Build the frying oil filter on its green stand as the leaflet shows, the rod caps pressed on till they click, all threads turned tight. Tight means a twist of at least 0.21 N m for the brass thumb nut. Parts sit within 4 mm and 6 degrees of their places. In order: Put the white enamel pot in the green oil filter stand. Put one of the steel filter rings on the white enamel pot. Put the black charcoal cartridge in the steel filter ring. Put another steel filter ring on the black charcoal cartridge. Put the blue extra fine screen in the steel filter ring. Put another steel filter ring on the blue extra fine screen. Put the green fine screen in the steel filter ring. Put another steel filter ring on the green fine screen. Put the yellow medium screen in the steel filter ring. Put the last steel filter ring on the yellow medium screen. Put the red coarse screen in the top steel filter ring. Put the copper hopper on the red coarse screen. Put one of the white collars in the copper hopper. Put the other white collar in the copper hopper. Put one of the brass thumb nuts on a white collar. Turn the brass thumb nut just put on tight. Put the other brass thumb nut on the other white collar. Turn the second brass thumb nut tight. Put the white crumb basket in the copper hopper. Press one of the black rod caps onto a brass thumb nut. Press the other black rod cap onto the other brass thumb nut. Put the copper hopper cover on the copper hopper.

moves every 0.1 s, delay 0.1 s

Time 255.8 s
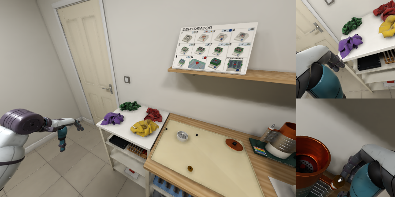C528 R755614351502600503549496587032t521532653i534584655m509584655e665573245 L392617352500600500494501400119t521514652i530370654m506370654e358625236

R487500514
R482500510
R480501504t505506500
R484502496t506508499
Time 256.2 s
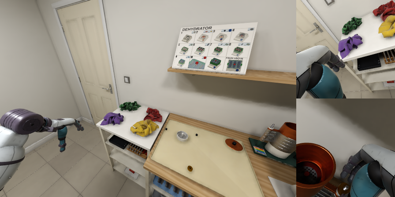C528 R751614355502600503549497587038t517526654i534584655m509584655e665574247 L392617352500600500494500400119t521514652i530370654m506370654e358625236

R490501489t503506499
R498500484t500501500
R506500482t499499500
R513501484
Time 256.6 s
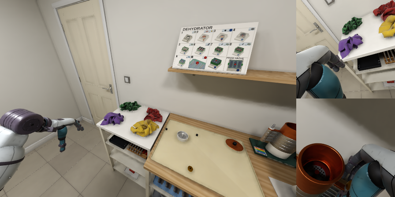C528 R746614352502600503549496587032t523533653i534584655m509588656e667577237 L392617352500600500494500400119t521514652i530370654m506370654e359625235

R519501488t499499500m500492498
R520501496m500491497
R519500502i499495499m500494498
R511501510i499494498m500499500
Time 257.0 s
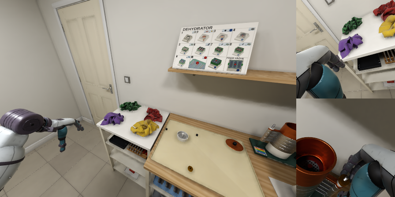C528 R752614349501600504549496587034t522532653i535589656m509584654e667575239 L392617352500600500494500400119t521514652i530370654m506370654e359625235

R503500515m500502501
R492500517i499500500
R487499514i500501501
R482500509
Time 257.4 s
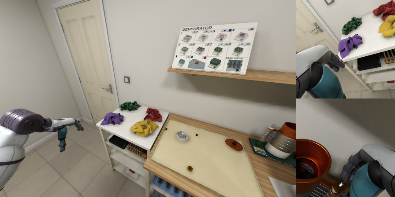C528 R754614353501600503549497587034t519530653i533583654m509584655e664573248 L392617352500600500494500400119t521514652i530370654m506370654e358625235

R480500504t505505500e505506482
R483501497t505507499
R489501490t503506499
R498501484t500501500
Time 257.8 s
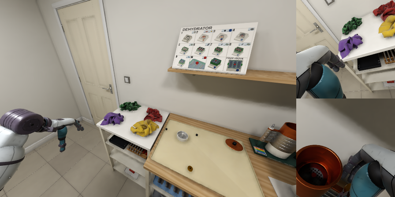C528 R747614354502600503549496587032t522532653i534584655m509584655e666576239 L392617352500600500494500400119t521514652i530370654m506370654e359625235

R506500482t499499500
R514501484
R518501488m499492498
R520501496m499490497
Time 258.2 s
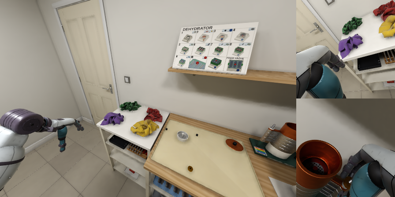C528 R749614349502600504549496587036t522532653i535587656m510590656e667576237 L392617352500600500494500400119t521514652i530370654m506370654e359625235

R518500503m499493498
R511500510i498494498m500499499
R503499515i499496498m500502500
R493500517i500499500m500503501
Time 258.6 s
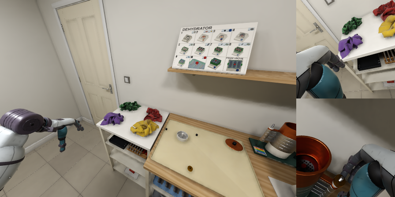C528 R755614350501600504549496587030t521532653i534584655m509581654e665573244 L392617352500600500494500400119t521514652i530370654m506370654e358625236

R487500514i500501501m500502501
R482500509
R480501505t505505500i500501500
R483501497t506507500
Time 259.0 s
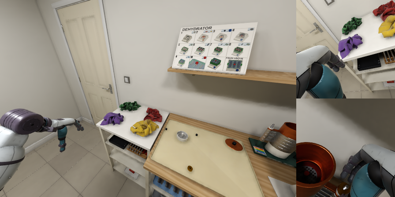C528 R751614355502600503549497587037t517526653i533584655m509584654e665574247 L392617352500600500494500400119t521514652i530370654m506370654e358625236

R489501490t504506500
R498500484t500501500
R506500482
R514501484
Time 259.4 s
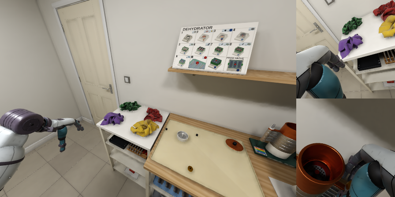C528 R746614352502600503549496587033t523533653i533584655m509589656e667577236 L392617352500600500494501400119t521514652i530370654m506370654e359625235

R519502488t499499500m500493498
R519501496m500491498
R518500503i499495499m500494498
R511500510i499494499m500499500
